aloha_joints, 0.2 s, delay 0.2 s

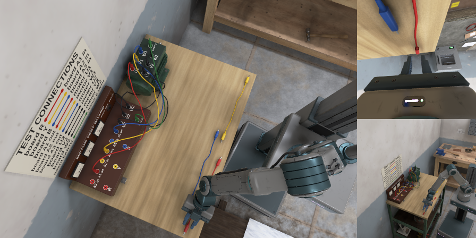R joints 40 33 -9 122 101 37 39, 499 -305 46, 69 2 -72, -4 100 -1, 23. Torso joints 497. Base. Camera 440 -411 1171, -25 -12 -96, -49 87 2
[0.691, 0.574, -0.163, 2.128, 1.769, 0.640, 0.677, 0.21, 0.497, 0.000, 0.000, 0.000]

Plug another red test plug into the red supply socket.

[0.674, 0.625, -0.148, 2.087, 1.790, 0.638, 0.659, 0.21, 0.497, 0.000, 0.000, 0.000]
